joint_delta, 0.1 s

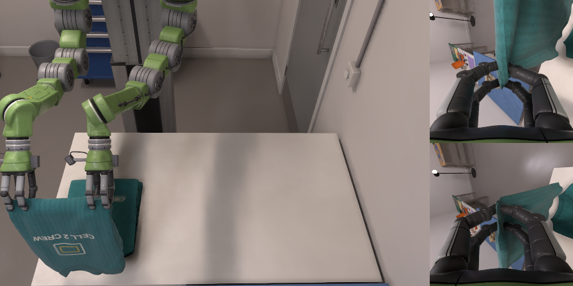R joints 1 54 44 22 156 87 -27, 847 -207 421, 72 1 -69, -69 0 -72, 0, tips 19 -10 144, 18 5 142, -18 8 143, -18 -10 144. L joints -18 69 13 38 139 91 170, 846 6 422, 72 1 -69, -69 0 -72, 3, tips 17 10 144, 18 -9 144, -18 -8 143, -18 9 144. Torso joints 737. Base. Camera 1429 271 1336, -66 4 -75, 3 100 3

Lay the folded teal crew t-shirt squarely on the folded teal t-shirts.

R500493501504502497501500t500528482i500465474m500462471r500540470 L500493501506501498503497t502472482i500540470m500539470r500461470 B500500500
